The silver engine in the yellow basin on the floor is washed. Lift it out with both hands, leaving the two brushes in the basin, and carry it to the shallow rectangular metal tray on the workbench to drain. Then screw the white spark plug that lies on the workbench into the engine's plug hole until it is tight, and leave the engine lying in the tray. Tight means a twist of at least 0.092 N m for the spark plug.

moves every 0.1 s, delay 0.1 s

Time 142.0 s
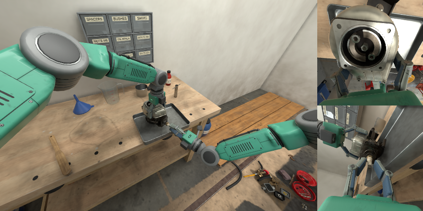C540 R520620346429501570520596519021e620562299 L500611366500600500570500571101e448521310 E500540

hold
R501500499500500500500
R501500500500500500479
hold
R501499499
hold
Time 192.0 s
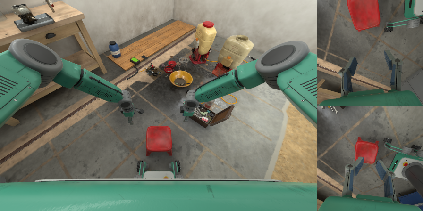C557 R547675337500600499500499400035e590551313 L457675336500600500501500400070e415550314 E500557

R500508499e499511500 L499509498e499512499
R500511499e500515499 L500511499e500515499
R500514499e500519499 L500514499e500518499
R500518498e499522499 L500518498e501522500
R500521499e499524499 L500521498e501524499
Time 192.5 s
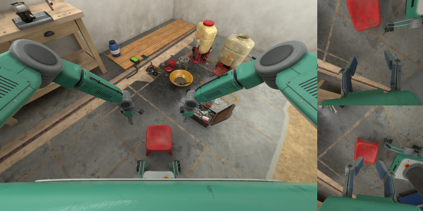C557 R547676337500600499500499400035e590552313 L457676336500600500501500400070e416552314 E500557

R500522499e498525499 L500522499e501525499
R500521499e499524499 L500521499e501524499
R500518499e500522500 L500518500e500522500
R500518499e500522500 L500518500e500522500
R501520499e500524500 L500520499e500524500
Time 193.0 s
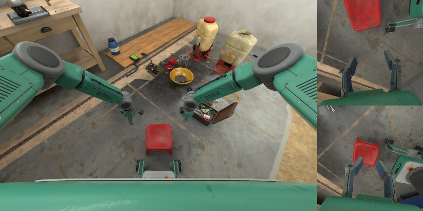C557 R547677337500600499500499400035e589553313 L458677336500600500501500400070e416553314 E500557

R500522499e500526499 L500522498e500526499
R500519499e500524499 L500519499e500524499
R500515499e500520500 L500515499e499520500
R500518499e500522500 L500518499e500522500
R500522499e500525499 L499521499e500525500
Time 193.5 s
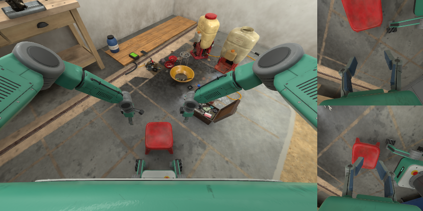C557 R547676337500600499500499400035e589553313 L458676336500600500501500400070e416552314 E500557

R500523499e500526499 L500523499e500526499
R500519500e500524500 L500520499e500524499
R500518499e500522500 L500519499e500523500
R500519499e500523500 L500519500e500523500
R500522499e500526499 L500522499e500526499
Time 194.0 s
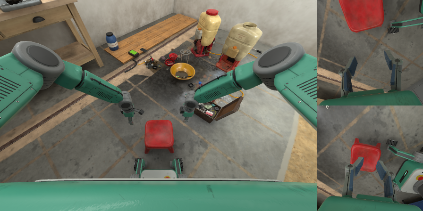C557 R547676337500600500500500400035e589552314 L457677336500600500501500400070e416551314 E500557

R500521499e500525499 L500521499e500525499
R500519499e500523499 L500519499e500523499
R500517499e500521500 L500516499e500520500
R500519499e500522500 L500518499e500522500
R500521499e500525500 L500521499e500525500
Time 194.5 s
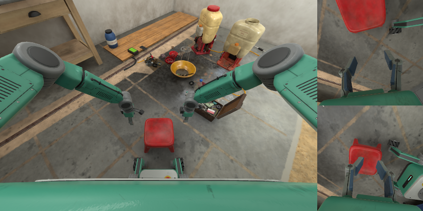C557 R547677337500600499500499400035e589552313 L457677336500600500501500400070e416552314 E500557

R500521499e500525499 L500521499e500526499
R500517499e500521500 L500517499e500521500
R500518499e500522500 L500518499e500522500
R500520499e500524500 L500521499e500525500
R501523499e500527499 L500523499e500527499
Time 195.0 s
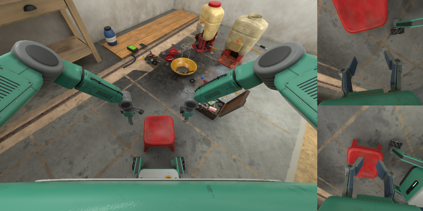C557 R547676337500600499500499400035e589553314 L457676336500600500501500400070e416552314 E500557

R500521499e500524499 L500520499e500524499
R500518499e500522500 L500518499e500522500
R500519500e500523500 L500519500e500523500
R500522499e500526499 L500522499e500526499
R500519499e500523499 L500519499e500523499
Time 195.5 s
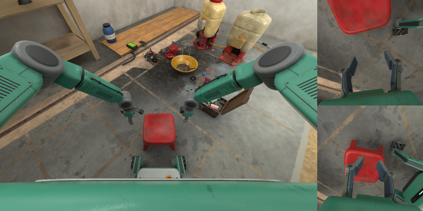C557 R547677337500600499500499400035e589553314 L457676337500600500501500400070e416553314 E500557

R500515500e500519500 L500516499e500519500
R500517500e500521500 L500517500e500521500
R500521499e500525500 L500521499e500525500
R500521499e500525499 L500521499e500525499
R500518499e500522500 L500518499e500522500
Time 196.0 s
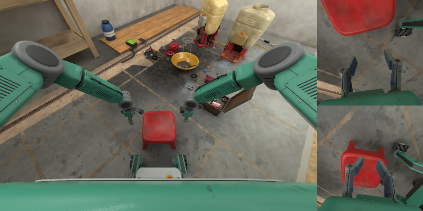C557 R547677337500600499500499400035e589553314 L457676337500600500501500400070e416553314 E500557

R500518499e500522500 L500518500e500522500
R500518499e501522500 L500518499e499522500
R500516499e502521500 L500516499e498521500
R500512500e501517500 L500512500e499517500
R500510499e500514500 L500510499e500513500
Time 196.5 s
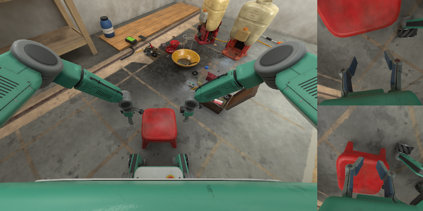C557 R547675337500600500500500400035e590551314 L457675337500600500501500400070e415551314 E500557

R500506499e499510500 L500506499e499510499
R500503499e499507499 L500503499e500507500
Re498504500
hold
hold
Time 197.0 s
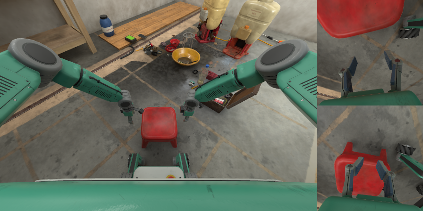C557 R547675337500600499500499400035e590550314 L457675337500600500501500400070e415550314 E500557

R498511501501500500535 L501510501500501500500
R496523503 L502523504
R494533504e488537492 L503534505
R493535506e486541489 L503536506
R493535503e484540488 L504534504
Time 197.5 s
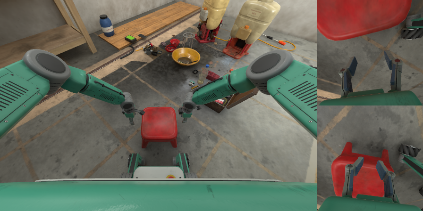C557 R546683339500600500500500400035e586559313 L458683338500600499500499400070e418558313 E500557

R493530503e484535487 L505530503
R492527501e484533486 L508527501
R492526500e483532485 L508526500
R492523499e484529485 L508523499
R494517500 L506517499
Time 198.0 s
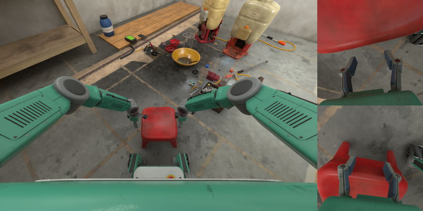C557 R541702340500600500500500400070e576580304 L462702340500600499500499400070e428580305 E500557

R497509500 L504508500
L501502500
hold
R500498499
R500499500 L500499499
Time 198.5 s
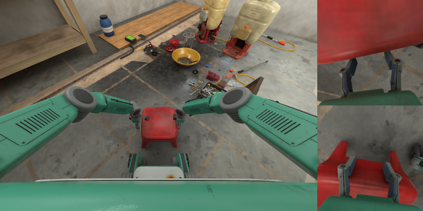C557 R540706340500600500500500400070e574583302 L463706340500600500500500400070e430583303 E500557

R497499500 L503499499
R494498499 L506498499
R492498499 L507498499
R492498500 L506498500
R493498500 L505498499
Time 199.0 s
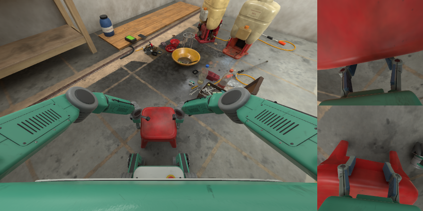C557 R538706340500600500501500400070e573584302 L465706340500600500500500400070e431583303 E500557

R492498499 L507498499
R491498499 L508498499
R491496499 L508497499
R491489499 L508489499
R492480501 L508480500
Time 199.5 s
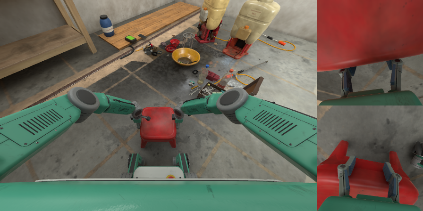C557 R538706340501600500501500400070e572584302 L465706340499600500500500400070e432583303 E500557

R492472506 L509472505
R492469511 L509470510
R492465517 L509465516
R492461521 L509461520
R492459523 L509459522
